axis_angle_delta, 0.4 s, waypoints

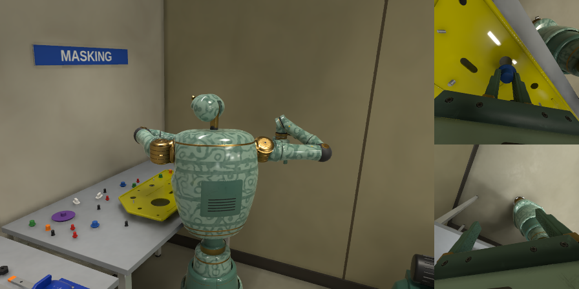R 284 -429 242, -1 0 -100, -98 -18 1, 110. L 399 48 106, -1 -1 -100, -100 -1 1, 24. Base. Camera -1403 291 794, 95 -20 -26, -20 -98 3

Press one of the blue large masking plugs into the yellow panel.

right position: 0.0 0.0 0.0; rotation: 0.51 0.01 0.86 0.1
left position: 0.3 -0.4 -1.4; gripper: 0.0
base: 0.0 0.0 0.0
